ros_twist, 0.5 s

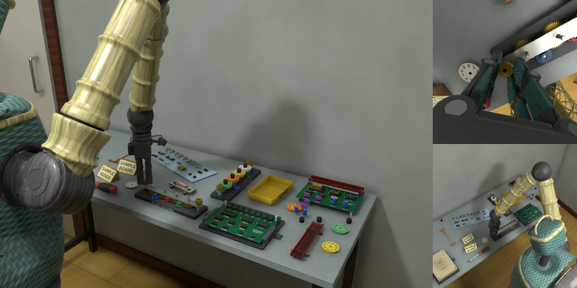R 541 -93 65, 0 1 -100, -81 -59 -1, 20. Base. Camera -483 -908 715, 82 43 -38, 46 -89 0

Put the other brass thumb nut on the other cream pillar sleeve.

twist: {linear: {x: 0.000, y: 0.001, z: -0.001}, angular: {x: 0.03, y: 0.00, z: -1.76}}
gripper: {position: 0.017}
cmd_vel: {linear: {x: 0.000, y: 0.000}, angular: {z: 0.000}}
